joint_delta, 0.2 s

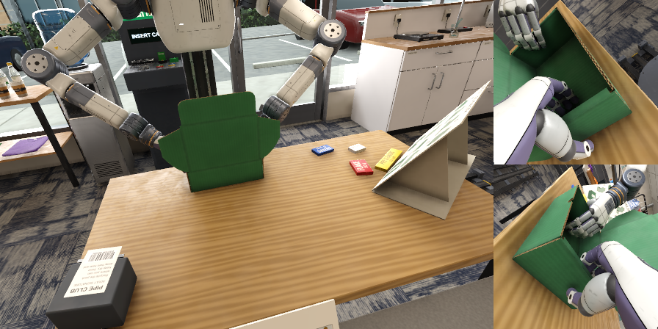R joints 28 58 -85 106 -105 1 115, 368 -138 49, 43 19 -88, 6 97 24, 12, tips 13 35 122, 21 61 124, 4 63 124, -12 65 121, -27 69 109. L joints 52 40 -104 95 82 -28 -45, 370 88 18, 0 3 -100, 5 100 3, 62, tips 15 -8 124, 21 -86 125, 4 -84 125, -12 -79 122, -28 -81 109. Torso joints 866. Base. Camera 1178 -124 528, -83 20 -53, 28 96 -7

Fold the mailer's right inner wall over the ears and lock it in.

R429536644579439624577514t502492502i500507500m500506500r500504500l500502500 L497484491479478493519487t500500501i500505500m500500501r500500500l500500500 B500500500
